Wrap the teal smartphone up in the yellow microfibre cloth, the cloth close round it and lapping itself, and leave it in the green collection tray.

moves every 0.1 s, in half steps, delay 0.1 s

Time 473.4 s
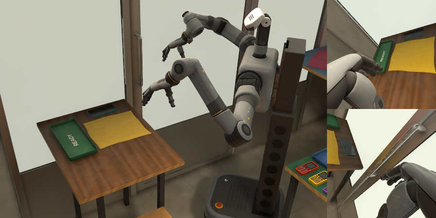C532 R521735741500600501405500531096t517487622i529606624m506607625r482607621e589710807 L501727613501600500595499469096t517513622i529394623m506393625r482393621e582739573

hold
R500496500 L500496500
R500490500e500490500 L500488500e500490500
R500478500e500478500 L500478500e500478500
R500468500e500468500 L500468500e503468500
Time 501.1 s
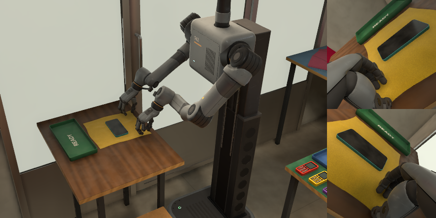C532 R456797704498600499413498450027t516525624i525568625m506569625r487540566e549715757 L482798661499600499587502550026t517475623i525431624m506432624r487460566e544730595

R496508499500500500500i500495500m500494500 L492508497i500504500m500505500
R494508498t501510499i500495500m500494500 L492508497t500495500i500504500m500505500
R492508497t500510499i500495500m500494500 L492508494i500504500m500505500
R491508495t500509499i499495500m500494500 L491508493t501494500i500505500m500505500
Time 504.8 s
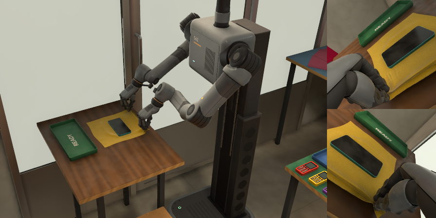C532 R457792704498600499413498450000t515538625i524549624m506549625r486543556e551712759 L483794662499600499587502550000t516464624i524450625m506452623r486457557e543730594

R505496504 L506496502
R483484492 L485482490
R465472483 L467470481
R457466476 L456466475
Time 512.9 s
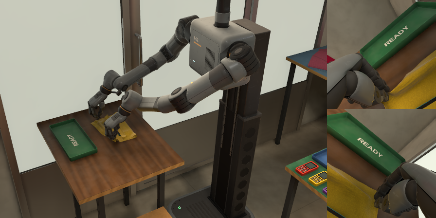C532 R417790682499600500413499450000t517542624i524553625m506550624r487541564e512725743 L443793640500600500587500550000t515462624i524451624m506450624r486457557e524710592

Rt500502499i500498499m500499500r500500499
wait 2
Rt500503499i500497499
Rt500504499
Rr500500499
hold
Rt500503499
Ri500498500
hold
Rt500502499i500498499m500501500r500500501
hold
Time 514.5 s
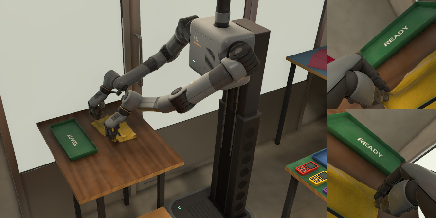C532 R417790682499600500413499450000t516542623i524553625m506550624r487541563e512725743 L443793640500600500587500550000t515462624i524451624m506450624r486457557e525710592

R489496494t500486500i501512501m500511501r500500503
R488494493t500483500i501515501m500515501r500499504
R489496494i501513500m500513500
R492496494i501506499m500508500r500500501
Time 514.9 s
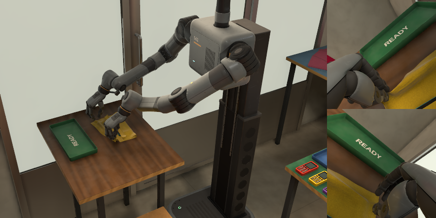C532 R415790681499600500413499450018t516529623i525565626m506563625r487540566e511725742 L443793640500600500587500550000t515462624i524451624m506450624r486457557e525710592

R492496494
R492496494t500500501
R492498497
hold
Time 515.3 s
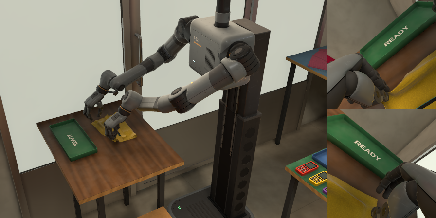C532 R413789680499600500413499450027t516525624i525569625m506568625r487540567e509725741 L443793640500600500587500550000t515462624i524451624m506450624r486457557e525710592

Ri500499500
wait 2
R513508490
R525518482
R520526485
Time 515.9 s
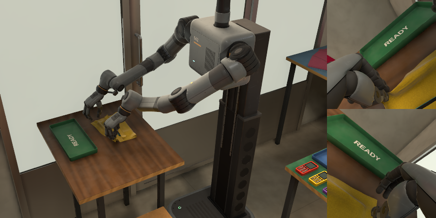C532 R414789679499600500413499450026t516525624i525568625m506568625r487540567e509726740 L443793640500600500587500550000t515462624i524451624m506450624r486457557e525710592

R508528496
R502528501
R500524500
R501514498
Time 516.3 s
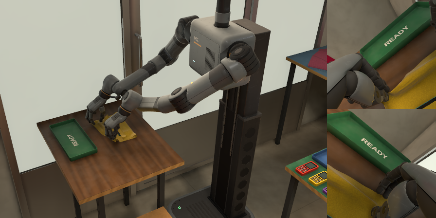C532 R416795678499600500413499450026t516525624i525568625m506568625r487540567e511728738 L443793640500600500587500550000t515462624i524451624m506450624r486457557e525710592

Ri500501500
Rt501500499
Ri500501500
Rt501504500i500498500m500497500
R503506502i500496500m500495500
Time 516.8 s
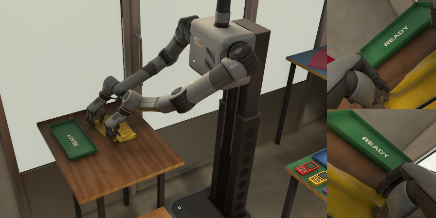C532 R416796677499600500413499450026t517525623i525567624m506568625r487540567e511729737 L443793640500600500587500550000t515462624i524451624m506450624r486457557e525710592

R505506504m500495500
R506506505t500505500i500496500m500495500
R506506505t500505500i500496500m500495500
R506506505t500505500i500496500m500495500
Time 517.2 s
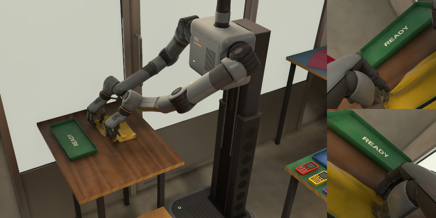C532 R417796678499600500413499450017t517530624i525564624m506563625r487540567e511728738 L443793640500600500587500550000t515462624i524451624m506450624r486457557e525710592

R506506505t500505500i500496500m500495500
R506506505t500505500i500496500m500495500
R506506505t500505500i500496500m500495500
R505506504t500505500i500496500m500495500
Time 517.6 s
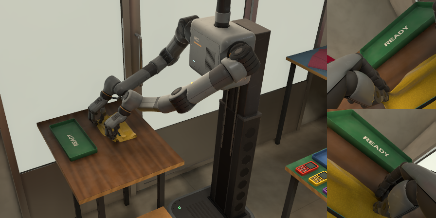C532 R418796678499600500413499450006t517535624i525559624m506557625r487540567e512728739 L443793640500600500587500550000t515462624i524451624m506450624r486457557e525710592

R505506504t500506500i500495500m500495500
R505506504t500506500i500495500m500494500
Rt500508499i499494500m500494499
Rt500505499i499493499m500498499
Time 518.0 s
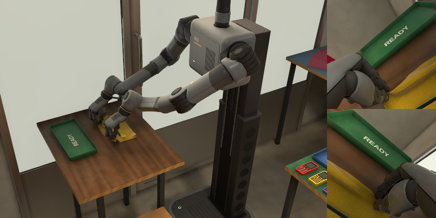C532 R418796679499600500413499450000t516538625i524555625m506552626r487540567e513728739 L443793640500600500587500550000t515462624i524451624m506450624r486457557e525710592

Rt501507498i500496499m500496498
Rt502517495i499493497m500491496r500500499
Rt503526490i499489495m500487493r500500497
Rt504533486i499485493m500484491
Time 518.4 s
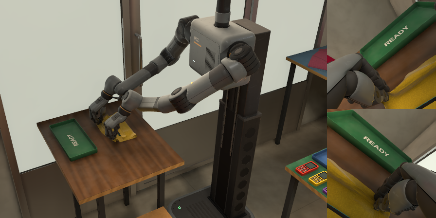C532 R418796679498600500413498450000t516539625i524553625m506552626r487540566e513728739 L443793640500600500587500550000t515462624i524451624m506450624r486457557e525710592

Rr500500497
R503502502t505532486r500500497
R503496502r500500497
R502488504r500500497
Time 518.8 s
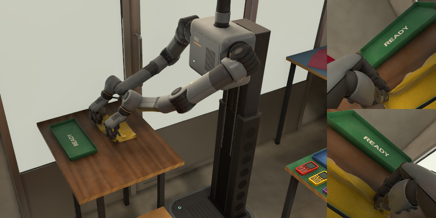C532 R419796679499600500413499450000t516540625i524549624m506552626r487540563e513728739 L443793640500600500587500550000t515462624i524451624m506450624r486457557e525710592

R505480504r500500497
R509474505
R509474505r500501498
R505484504r500501498
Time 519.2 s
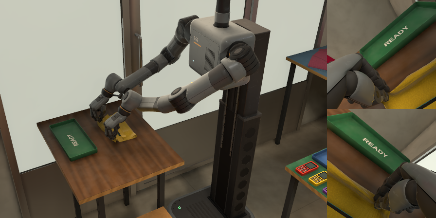C532 R420792679499600500413499450000t516540625i524549624m506552626r487540559e514727742 L443793640500600500587500550000t515462624i524451624m506450624r486457557e525710592

hold
R500500500r500501499
hold
Rr500501499
